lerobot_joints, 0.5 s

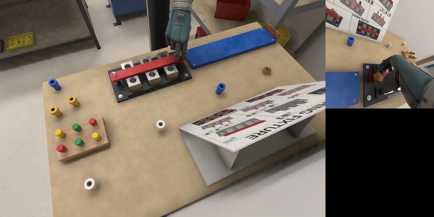R joints 92 46 -106 120 48 -88 112, 513 -140 932, 0 2 -100, 85 -52 -1, 21, tips 14 28 124, 23 63 125, 5 65 125, -10 43 56, -22 42 51. Torso joints 703. Base. Camera 920 -377 1386, -43 17 -89, 37 93 0
{"j1.pos": 91.7, "j2.pos": 45.5, "j3.pos": -106.1, "j4.pos": 119.7, "j5.pos": 48.1, "j6.pos": -88.0, "j7.pos": 111.6, "grip.pos": 22, "thumb_x.pos": 14.4, "thumb_y.pos": 27.7, "thumb_z.pos": 124.0, "index_x.pos": 23.4, "index_y.pos": 63.4, "index_z.pos": 125.5, "middle_x.pos": 5.5, "middle_y.pos": 64.8, "middle_z.pos": 125.2, "ring_x.pos": -10.5, "ring_y.pos": 42.6, "ring_z.pos": 56.1, "little_x.pos": -22.0, "little_y.pos": 42.1, "little_z.pos": 51.0, "t1.pos": 703.0, "forward.pos": 0.0, "left.pos": 0.0, "turn_left.pos": 0.0}

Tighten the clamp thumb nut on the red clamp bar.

{"j1.pos": 86.8, "j2.pos": 31.5, "j3.pos": -98.1, "j4.pos": 99.7, "j5.pos": 70.9, "j6.pos": -114.5, "j7.pos": 155.4, "grip.pos": 7, "thumb_x.pos": 15.4, "thumb_y.pos": 50.4, "thumb_z.pos": 116.2, "index_x.pos": 22.2, "index_y.pos": 54.0, "index_z.pos": 122.4, "middle_x.pos": 6.0, "middle_y.pos": 53.5, "middle_z.pos": 121.5, "ring_x.pos": -10.7, "ring_y.pos": 42.9, "ring_z.pos": 56.0, "little_x.pos": -21.5, "little_y.pos": 41.7, "little_z.pos": 51.8, "t1.pos": 700.3, "forward.pos": 0.1, "left.pos": -0.2, "turn_left.pos": 0.0}
